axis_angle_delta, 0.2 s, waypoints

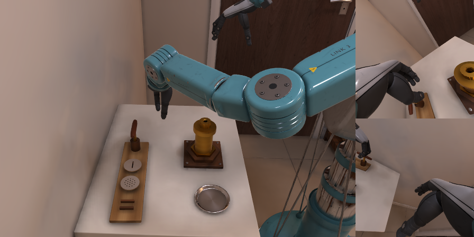R 468 -67 290, 0 0 -100, 100 0 0, 96, tips 15 -13 123, 21 106 124, 4 106 125. L 562 248 166, 1 1 -100, -62 78 0, 27, tips 15 -26 124, 24 -68 126, 6 -68 125. Base. Camera 208 888 657, 35 -74 -58, -90 -44 1

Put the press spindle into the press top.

right position: 0.0 0.0 0.0; thumb: 0.0 0.1 0.0
left position: 2.2 1.2 -0.6; rotation: -0.02 -0.02 1.00 20.0; gripper: 2.8; thumb: 0.0 0.0 0.0; index: 0.0 0.0 0.0; middle: 0.0 0.0 0.0
base: 0.0 0.0 0.0
